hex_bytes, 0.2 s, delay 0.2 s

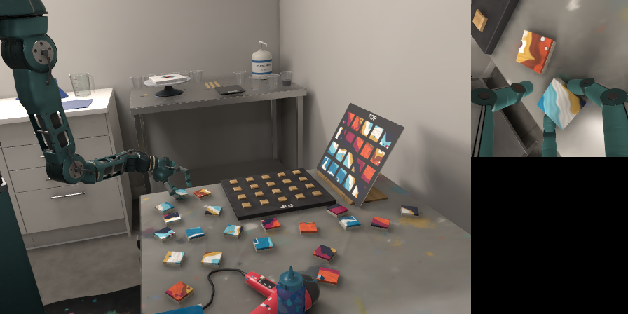R -250 675 1377, 49 85 20, -78 53 -34, 54, tips 0 -34 152, 31 18 153, -31 18 153. Base. Camera 705, -2 37 93, 100 6 0

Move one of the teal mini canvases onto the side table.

803804805800800800BC08008008007EC7F97EC80E7FF7FF800800800
